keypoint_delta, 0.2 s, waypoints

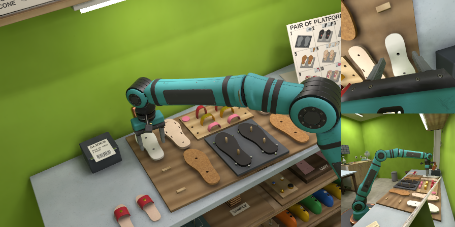R -184 871 1033, 0 100 0, -93 0 -37, 73. Camera 1746, -8 58 81, 99 13 0

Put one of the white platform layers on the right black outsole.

R500515500
